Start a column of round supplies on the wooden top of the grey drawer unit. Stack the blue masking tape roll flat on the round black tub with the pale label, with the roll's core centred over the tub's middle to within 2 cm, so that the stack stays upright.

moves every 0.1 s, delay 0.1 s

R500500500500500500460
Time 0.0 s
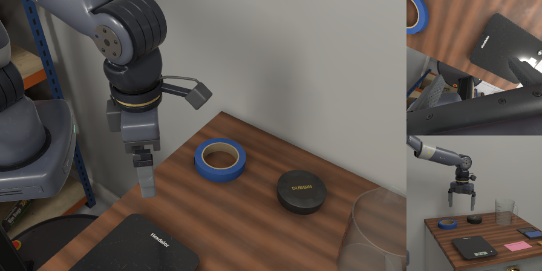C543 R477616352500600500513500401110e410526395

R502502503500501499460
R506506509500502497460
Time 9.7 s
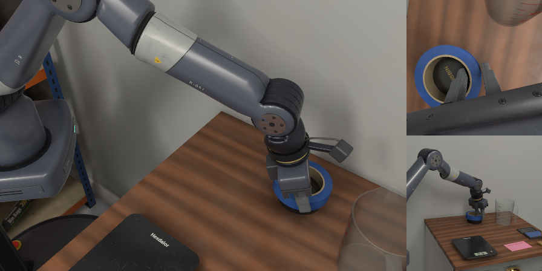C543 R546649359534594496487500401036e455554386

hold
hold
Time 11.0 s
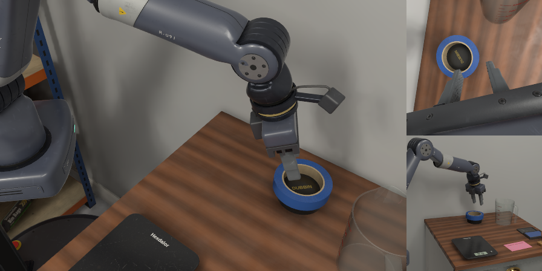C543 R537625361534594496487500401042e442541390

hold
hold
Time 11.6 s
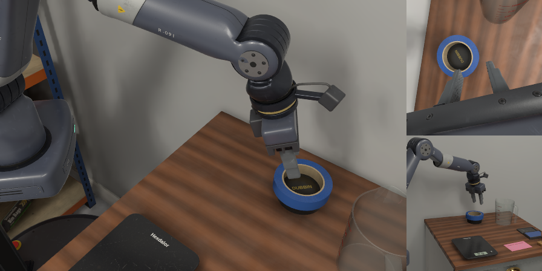C543 R537625361534594496487500401042e442541390

hold
hold
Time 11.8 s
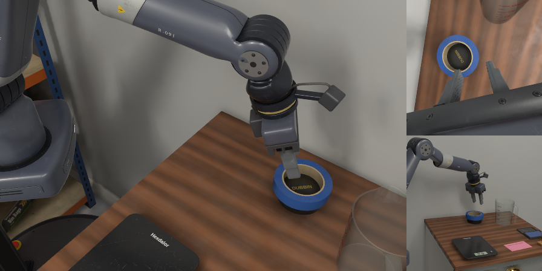C543 R537625361534594496487500401042e442541390

hold
hold
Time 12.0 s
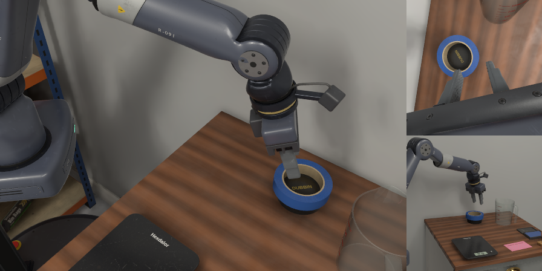C543 R537625361534594496487500401042e442541390

done
